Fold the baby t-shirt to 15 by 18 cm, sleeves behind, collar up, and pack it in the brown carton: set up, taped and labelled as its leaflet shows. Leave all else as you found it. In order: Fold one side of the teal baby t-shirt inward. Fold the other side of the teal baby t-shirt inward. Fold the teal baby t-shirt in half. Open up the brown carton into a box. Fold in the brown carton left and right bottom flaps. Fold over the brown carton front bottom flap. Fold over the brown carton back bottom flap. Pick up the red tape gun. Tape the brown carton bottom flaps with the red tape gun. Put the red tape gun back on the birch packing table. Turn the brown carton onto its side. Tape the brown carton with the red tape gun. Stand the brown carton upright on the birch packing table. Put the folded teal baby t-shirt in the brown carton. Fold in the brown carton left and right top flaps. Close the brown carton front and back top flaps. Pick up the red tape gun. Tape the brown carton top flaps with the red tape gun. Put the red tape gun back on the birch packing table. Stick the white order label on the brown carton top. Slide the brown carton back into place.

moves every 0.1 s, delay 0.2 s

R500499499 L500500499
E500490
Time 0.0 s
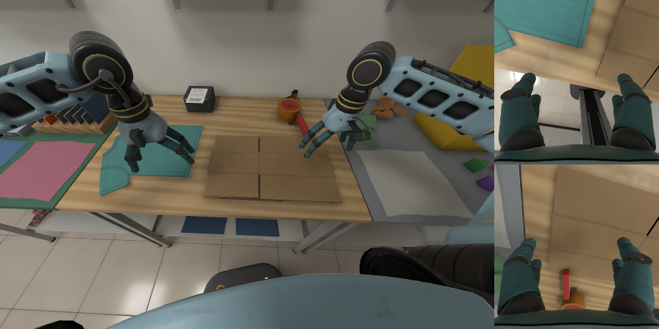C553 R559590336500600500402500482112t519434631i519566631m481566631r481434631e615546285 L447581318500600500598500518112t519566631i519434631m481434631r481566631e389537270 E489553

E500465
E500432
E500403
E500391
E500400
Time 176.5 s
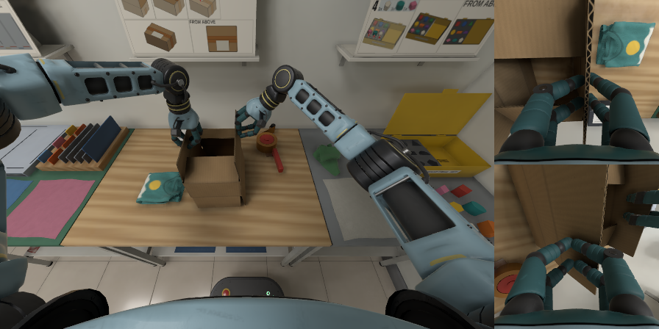C551 R494596368439579504421439504000t519488632i519500627m481503628r481489631e568567304 L453600356497600500400497500000t519520634i519505625m481505624r481522635e410527296 E500552

Ri500537509m500528508 L501500501
Ri500533506m500523505
Ri500531505m500519504
R492501496m500517503
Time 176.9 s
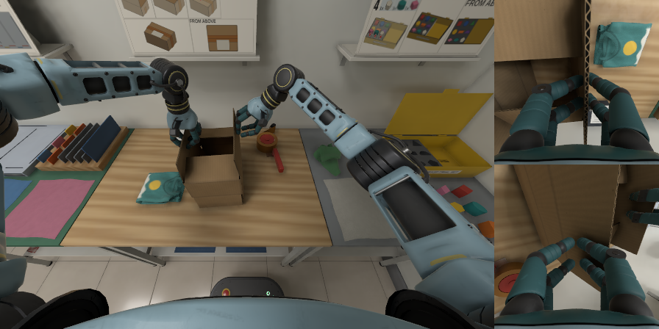C551 R496596369439579503421439504003t519490631i519509632m481513633r481490631e569567303 L451600355496600500400496500000t519518633i519503625m481505624r481520635e410527295 E500552

Rm500515502
R495501496i500528504m500514502
R498501496m500513502
R502499496i500527504m500511502
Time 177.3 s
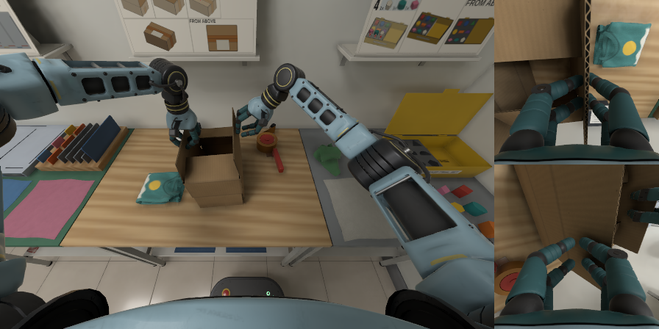C551 R496596369440580503421439504005t519490631i519511632m481515634r481490631e569567303 L451600355496600500400496499000t519517633i519503625m481505624r481519635e410526294 E500552

R507498496m500509502
R510497497i500524503m500506501
R513497497i500521503m500503500
R515497498i500518502m500499499 Li500510495m500507496r500470486
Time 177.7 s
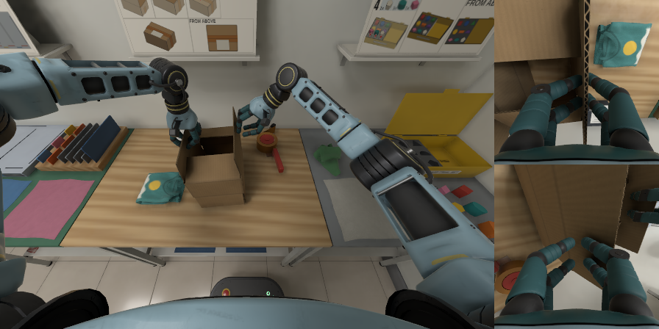C551 R498595368439580503421439504008t519490631i519515633m481519634r481490631e571567302 L452599355496600500400496499000t519516633i519502626m481503625r481518635e410526294 E500552

R516497498i500513502m500491497 Lm500509495r500472487
R517496498i500507501m500489497
R518495499i500502501m500490498
R517495499i500497500
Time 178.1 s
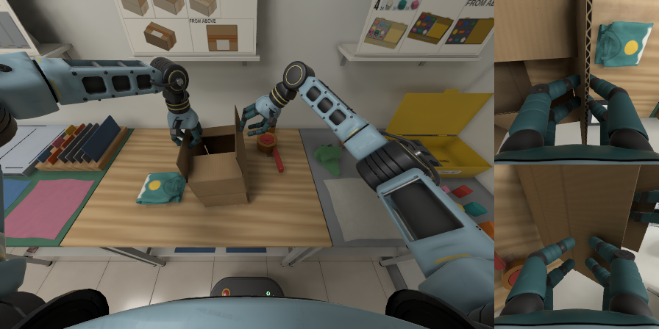C551 R502594368439579503421439504019t519490631i519525635m481520634r481490631e574567302 L452599355497600500400497500000t519513632i519500627m481501626r481515634e410526294 E500552

R515496499i500492499
R510498499i500485496m500498499
Ri500485496
Lt500485493r500474487
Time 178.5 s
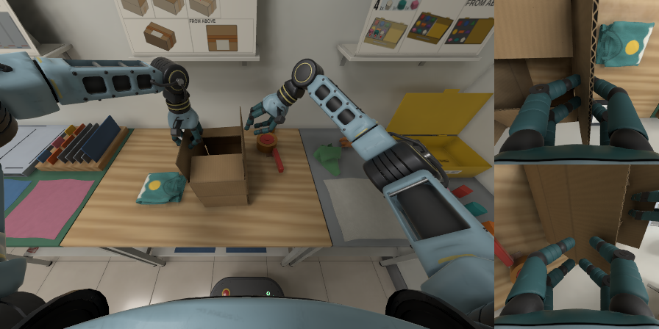C551 R508592368439579503421439504018t519490631i519525635m481511632r481490631e577567301 L453599355497600500400497500000t519513632i519500627m481501626r481514634e410526294 E500552

hold
Ri500497499
hold
L500500499500500500500
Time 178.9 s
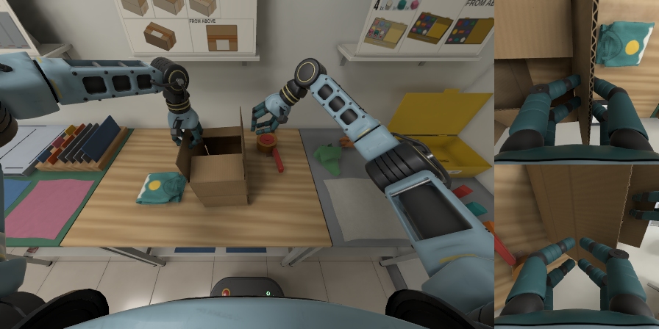C551 R509592368439579503421439504004t519490631i519511631m481509631r481490631e578567301 L453599355497600500400497500000t519513632i519500627m481501626r481514634e410526294 E500552

hold
hold
L500500499t500485494i500512493m500510494r500475488
L500499499500500500500
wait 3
Lt500487495i500511494m500510495r500479491
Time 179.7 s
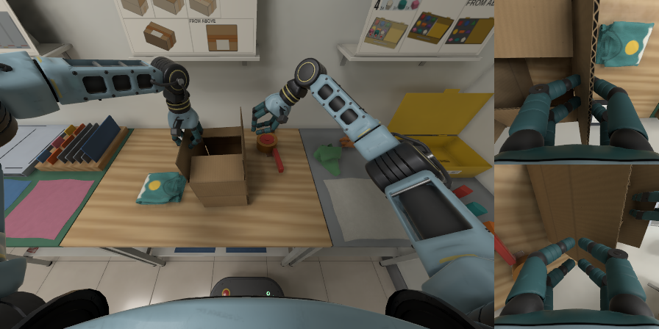C551 R509592368439579503421439504003t519490631i519510631m481509631r481490631e578567300 L453599355497600500400497499000t519513632i519500627m481501626r481514634e411526294 E500552

L500500498t500495498i500505498m500504498r500491497
L500501498500501499500t500501500i500499500m500499500r500501500
Lt500503499i500497500m500497500r500503499
Lt500504499i500495500m500495500r500504499
Lt500512499i500482503m500482503r500513498
Lt500522499i500467503m500468504r500522497
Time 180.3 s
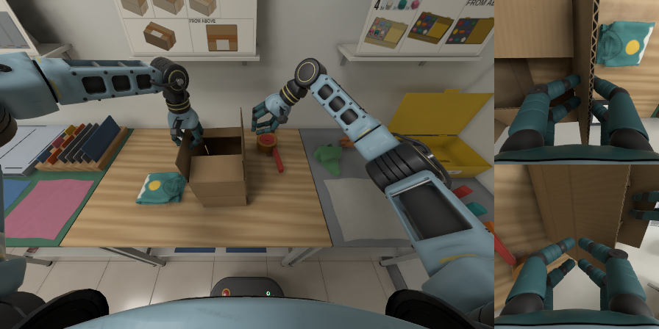C551 R509592368439579503421439504003t519490631i519510631m481509631r481490631e578567300 L453599355497600500400497500002t519516632i519497627m481499626r481517634e410526294 E500552

L500500499t500530499i500458503m500459504r500530497
Lt500533499i500455501m500456502r500534498
Lt500528500i500467501m500466502r500529500
Li500476499m500475500r500521499
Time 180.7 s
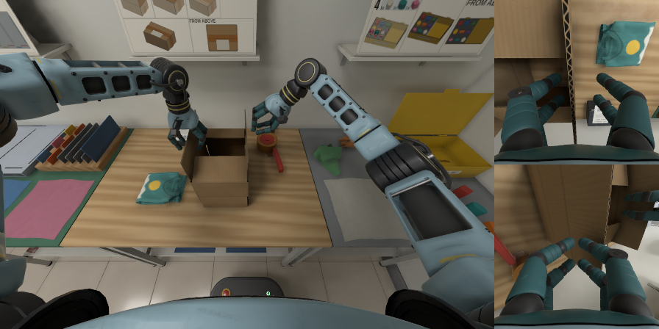C551 R509592368439579503421439504003t519490631i519510631m481509631r481490631e578567300 L453600355497600500400497500061t519541632i519464631m481466631r481540632e410526294 E500552

Lt500510499i500488499m500486499
hold
Li500498500m500497499r500502500
hold
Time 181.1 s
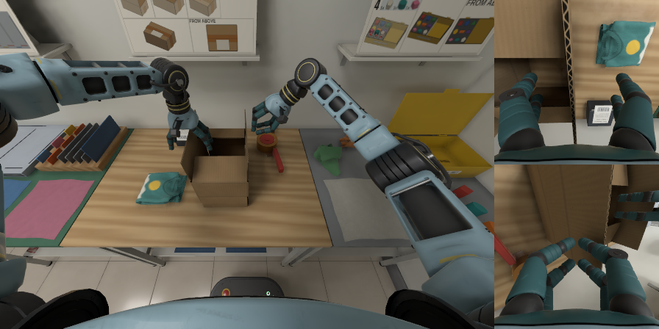C551 R509592368439579503421439504003t519490631i519510631m481509631r481490631e578567300 L453600355497600500400497500112t519565631i519435631m481436632r481565631e410527294 E500552

Lm500499500
L500498499
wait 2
L500498498
hold
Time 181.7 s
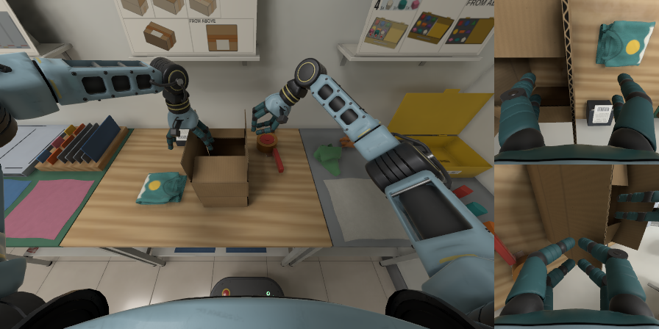C551 R509592368439579503421439504003t519490631i519510631m481509631r481490631e578567300 L453599355497600500400497500112t519566631i519434631m481434631r481566631e410526294 E500552

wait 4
L501500499
hold
hold
hold
L500491498
L500483498
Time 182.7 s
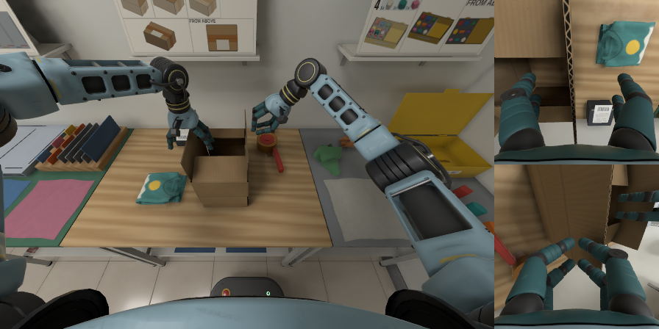C551 R509592368439579503421439504003t519490631i519510631m481509631r481490631e578567300 L453599355497600500400497500112t519566631i519434631m481434631r481566631e410526294 E500552

L499473498500500499500
L499468498
L498465499
L499465499500501499500
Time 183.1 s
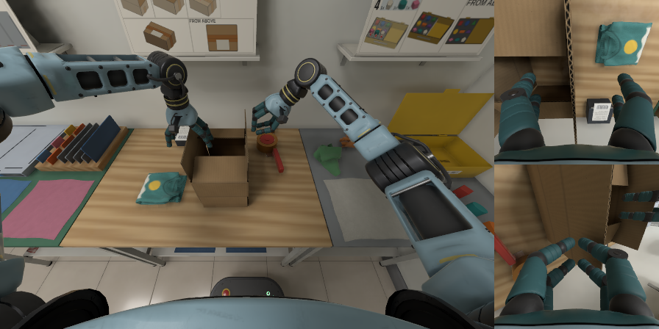C551 R509592368439579503421439504003t519490631i519510631m481509631r481490631e578567300 L453595355498600500400498500112t519566631i519434631m481434631r481566631e410525293 E500552

L499471499500503499500
L500479498500507499500
L502487498500512499500
L503492498500517499500
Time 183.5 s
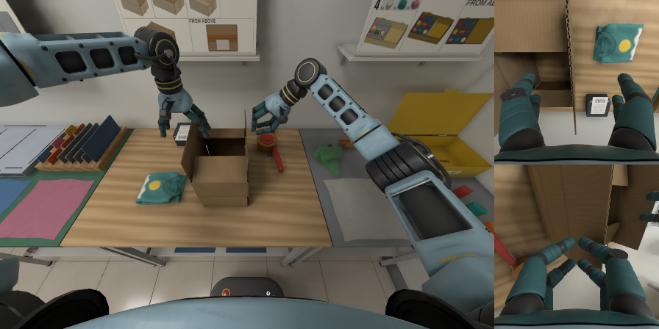C551 R509592368439579503421439504003t519490631i519510631m481509631r481490631e578567300 L452584355499600500400499501112t519566631i519434631m481434631r481566631e409522291 E500552

L505495498500521500500
L507496498500523500500
L509497498500523500500
L510498498500523500500
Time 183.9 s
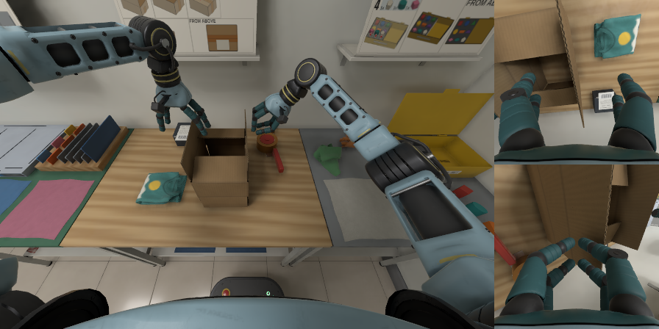C551 R509592368439579503421439504003t519490631i519510631m481509631r481490631e578567300 L453581355500600500402500518112t519566631i519434631m481434631r481566631e409521291 E500552

L511498498500523500500
L512498498500523500500
L512498498500523500500
L511498499500523500500
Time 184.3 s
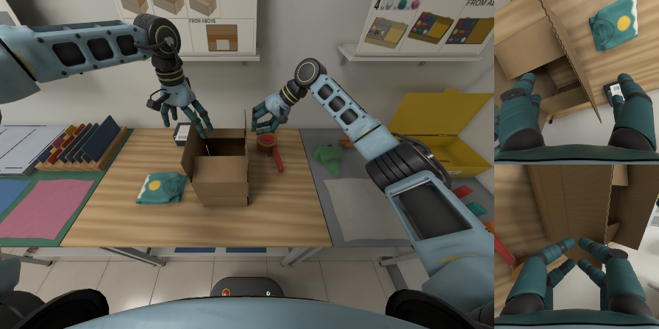C551 R509592368439579503421439504003t519490631i519510631m481509631r481490631e578567300 L456580355500600500410500543112t519566631i519434631m481434631r481566631e411522292 E500552

L510499499500524500500
L510499498500524500500
L509500498500523500500
L508499498500523500500e507500503
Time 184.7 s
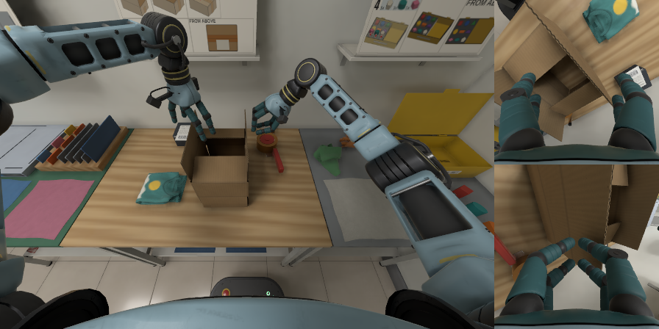C551 R509592368439579503421439504003t519490631i519510631m481509631r481490631e578567300 L460580354500600500424500565112t519566631i519434631m481434631r481566631e412523294 E500552

L507500499500523500500
L507500499500523500500
L506500499501523500500
L506500499501523500500
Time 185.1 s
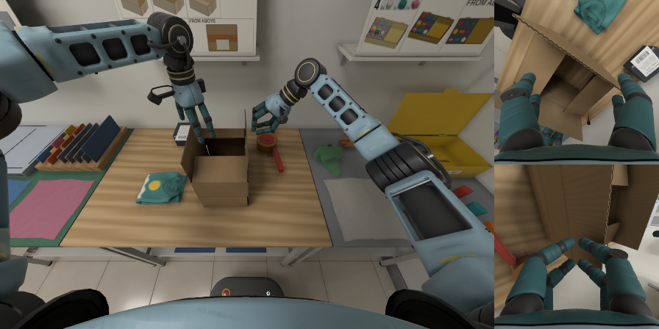C551 R509592368439579503421439504003t519490631i519510631m481509631r481490631e578567300 L462580354500600500444500583112t519566631i519434631m481434631r481566631e414523294 E500552

L506501498500522500500
L505501498500521500500
L505501498500519500500
L504501499500518500500
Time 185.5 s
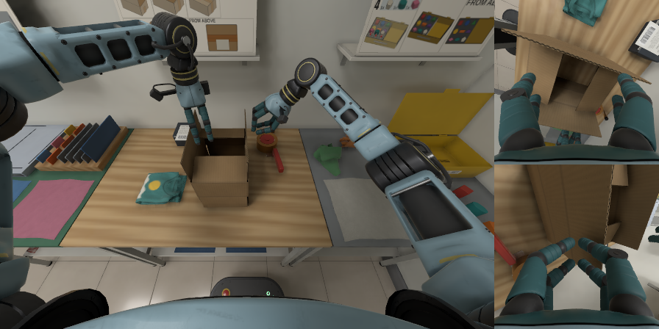C551 R509592368439579503421439504003t519490631i519510631m481509631r481490631e578567300 L464580354500600500467500594112t519566631i519434631m481434631r481566631e415524295 E500552

L504501499500516500500
L503501499500514500500
L502501498500512499500
L502501498500510499500
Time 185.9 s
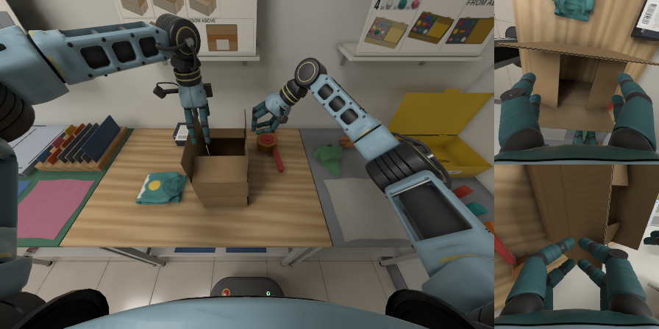C551 R509592368439579503421439504003t519490631i519510631m481509631r481490631e578567300 L466580354500600500487500599112t519566631i519434631m481434631r481566631e416525296 E500552

hold
L501500498500503500500
hold
hold
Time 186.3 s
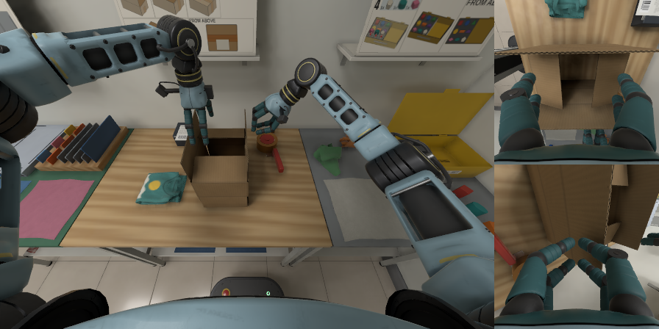C551 R509592368439579503421439504003t519490631i519510631m481509631r481490631e578567300 L466581354500600500500500600112t519566631i519434631m481434631r481566631e416525296 E500552

L500502499
R500499499500500502500 L500506499
R499499499500499503500 L500511499
R499499500500499504500 L500514498
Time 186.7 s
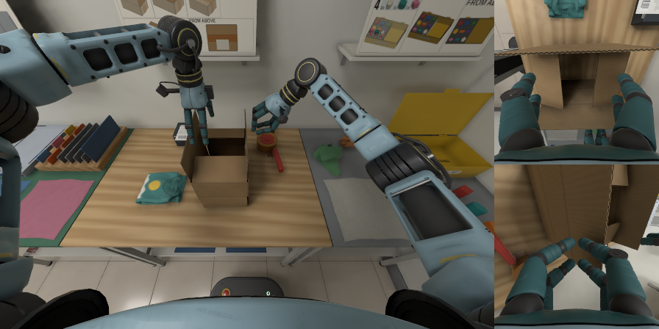C551 R509592368439579503421439504003t519490631i519510631m481509631r481490631e578567300 L467581354500600500500500600112t519566631i519434631m481434631r481566631e416525296 E500552

R499499500500498505500 L501517498
R499499500500498505500 L501520498
R499499500500498506500 L501522498
R499499500500499506500 L501522498
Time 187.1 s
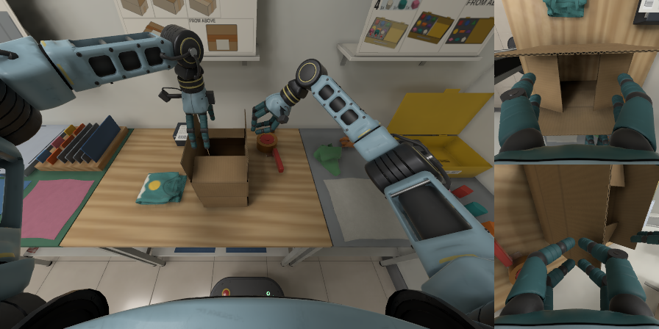C551 R509592368436577502423436503003t519490631i519510631m481509631r481490631e578568300 L467585354500600500500500600112t519566631i519434631m481434631r481566631e415527297 E500552

R499499500500499506500 L500522498
R499499500500498506500 L501522498
R498499500501498506500 L501521498
R498499500501498506500 L501522498
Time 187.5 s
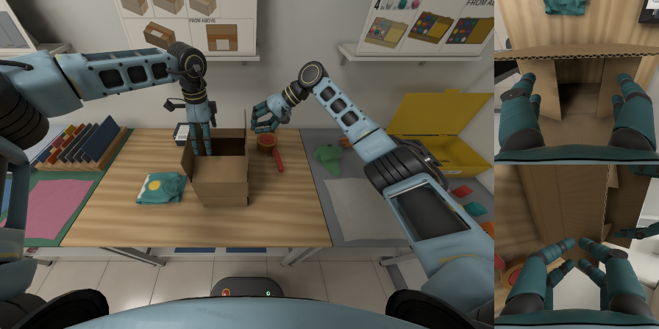C551 R508592368431573501427431502003t519490631i519510631m481509631r481490631e578569300 L467592354500600500500500600112t519566631i519434631m481434631r481566631e415530298 E500552

R498499500500498506500 L501522498
R499499500500498506500 L501521498
R499499500500498506500 L501520498e504505503
R499499500500499505500 L500518498e504504503
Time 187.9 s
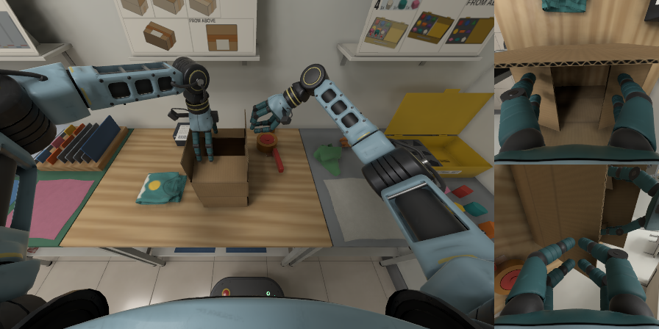C551 R508592369426568500432426500003t519490631i519510631m481509631r481490631e577570300 L467600354500600500500500600112t519566631i519434631m481434631r481566631e415533299 E500552

R499499500500499504500 L500515499501501501500e504505503
R499499500500499503500 L500512499e503506503
L500508499
L500505499500500500500
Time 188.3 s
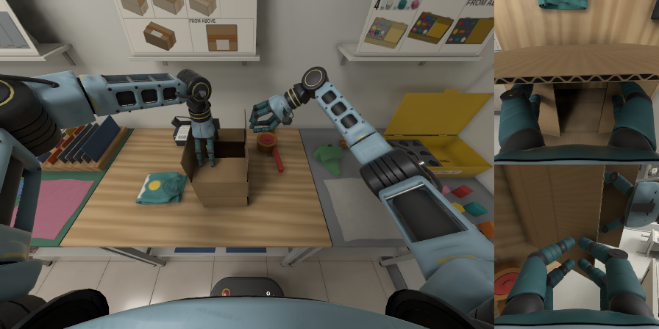C551 R507591369423563498437423499003t519490631i519510631m481509631r481490631e576571300 L467606354500600500500500600112t519566631i519434631m481434631r481566631e416534299 E500552

hold
hold
hold
hold
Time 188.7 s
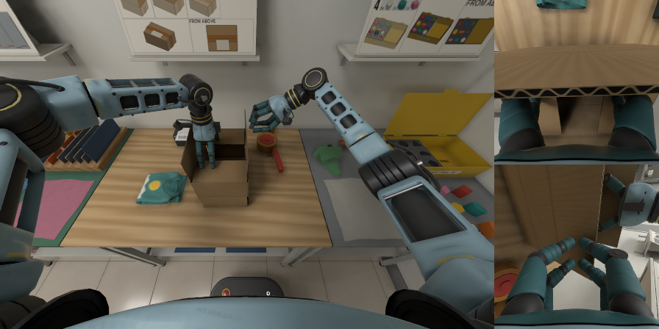C551 R507592370422562498438422498003t519490631i519510631m481509631r481490631e576571300 L467608354499600500501500600112t519566631i519434631m481434631r481566631e416535300 E500552

R498499498
R496499498
R493499498
R492499498
R492499498501500499500
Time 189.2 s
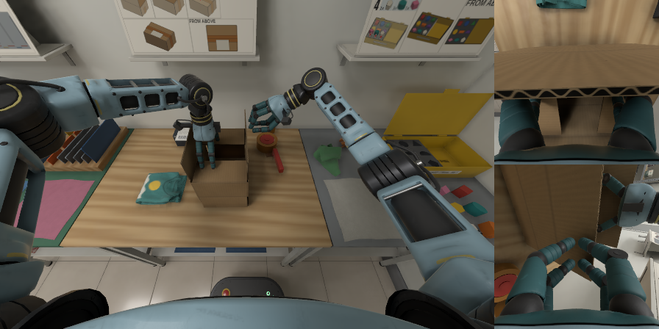C551 R506592370422562498438422498003t519490631i519510631m481509631r481490631e576571300 L467608354500600500501500600112t519566631i519434631m481434631r481566631e416536300 E500552

R492500499
R493500499500500498500
R492500499500500498500
R492500498500500498500
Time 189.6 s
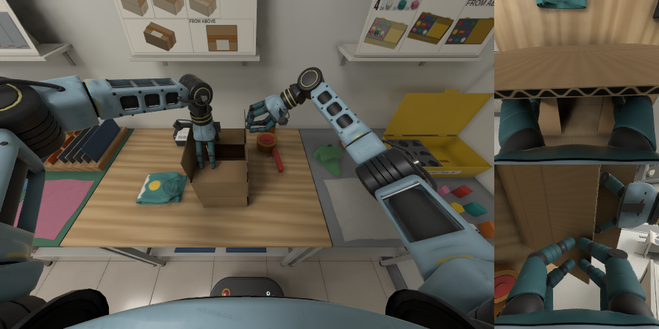C551 R504592370422563498437422498002t519490631i519509631m481509631r481490631e574571300 L467608354499600500501500600112t519566631i519434631m481434631r481566631e416536300 E500552

R491500498500500498500
R491501498500500498500i500502501m500501501
R491501498500500498500
R492501498500500498500
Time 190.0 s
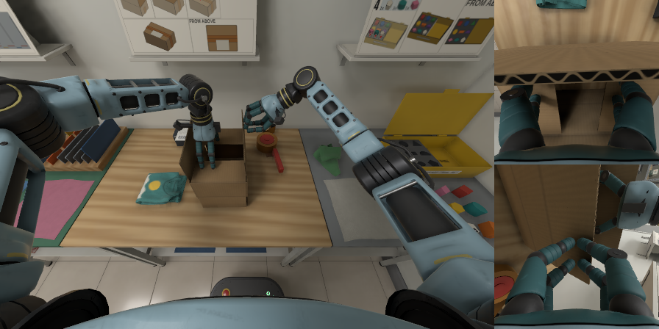C551 R501592370424564498436424498002t519490631i519508630m481509630r481490631e572570301 L467608354499600500501500600112t519566631i519434631m481434631r481566631e416536300 E500552

R492501498500500498500i500503501
R492501498501500497500
R492502498i500503502
R492502498501500497500i500503502
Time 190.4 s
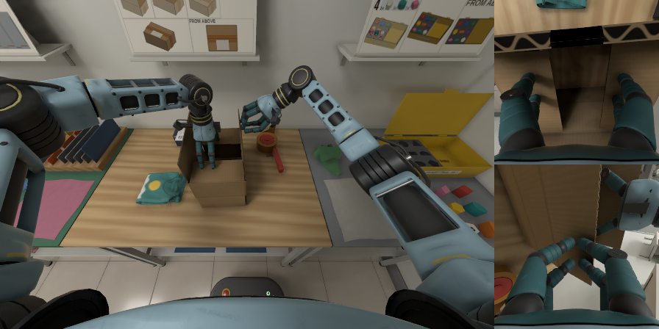C551 R499592369425566497434425498002t519490631i519508630m481510631r481490631e571570301 L467608354499600500501500600112t519566631i519434631m481434631r481566631e416536300 E500552

R492502498i500504502
R492503498500500498500
R492503498500501498500
R493503498500501497500
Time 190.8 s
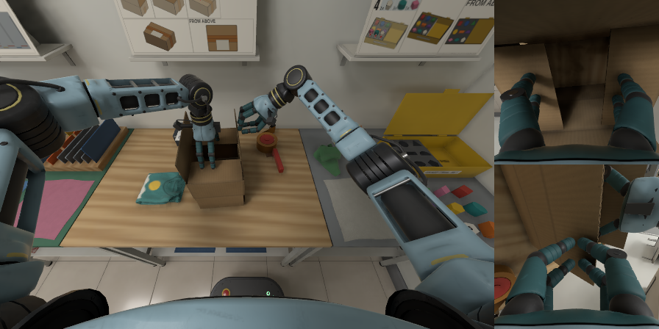C551 R496593370427568498432427497002t519490631i519509631m481510631r481490631e569569302 L467608354499600500501500600112t519566631i519434631m481434631r481566631e416536300 E500552

R493503498
R493503498500500497500
R492503498
R492503498500500497500i500504501
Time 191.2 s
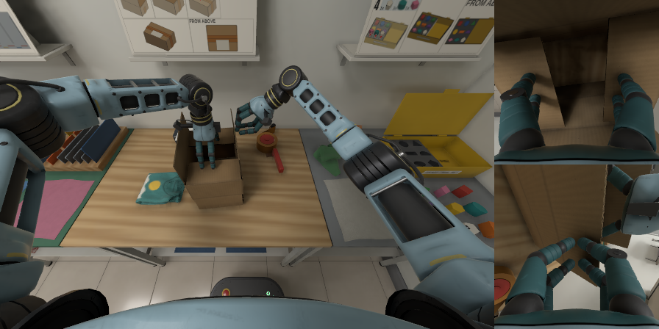C551 R494594369429570498430429498003t519490631i519509631m481510631r481490631e567569302 L467608354499600500501500600112t519566631i519434631m481434631r481566631e416536300 E500552

R493503498
R493504498501500497500
R493504498
R493504498501500497500 Lm500500499
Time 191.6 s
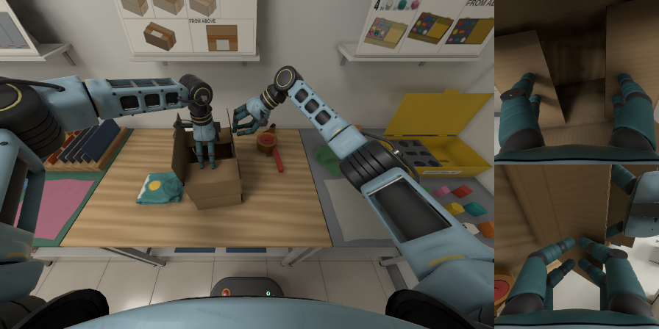C551 R492595369431572498428431498003t519490631i519510631m481510631r481490631e565568303 L467608354499600500501500600112t519566631i519434631m481434631r481566631e416536300 E500552

R494504498500500497500
R494504498500500497500
R494505498500500497500i500502501
R494505498500500497500 Lm500500501
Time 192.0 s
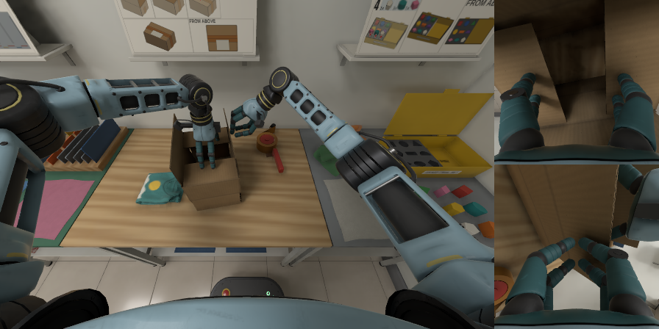C551 R490597369433574498426433498004t519490631i519510631m481510631r481490631e563567303 L467608354499600500501500600112t519566631i519434631m481434630r481566631e416536300 E500552

R494506498500501497500
R495505498500501497500
R495504498
R496503498501500498500
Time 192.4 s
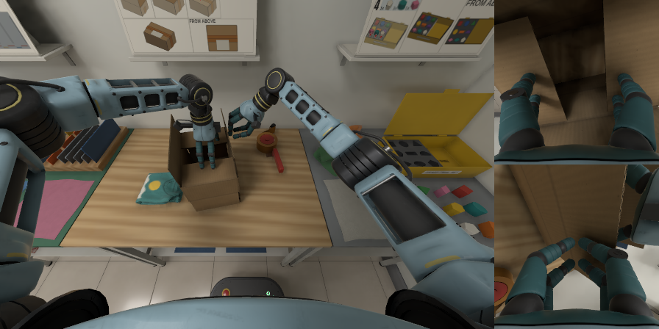C551 R488599369436577498424436498003t519490631i519510631m481510631r481490631e560567303 L467608354499600500501500600112t519566631i519434631m481433631r481566631e416536300 E500552

Lm500501500
Ri500502500
R500500498500500500500
hold
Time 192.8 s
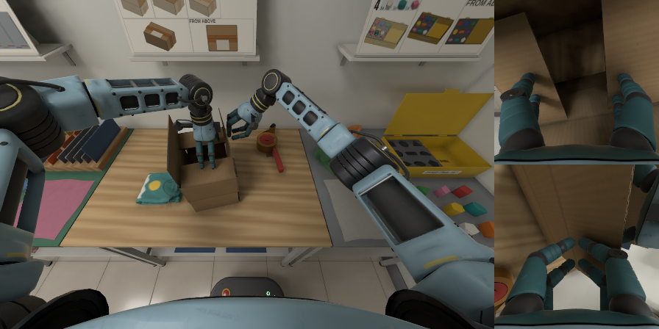C551 R487600369437578498422437498003t519490631i519510631m481510631r481490631e559567303 L467608354500600500501500600112t519566631i519434631m481433631r481566631e416536300 E500552

Ri500502501 Lm500501501r500499501
L500499498
R502499498 L500495498m500502501
R504498498500500501500 L500490499
R507497497 L500484499
R509496497500501502500i500499500 L500479499
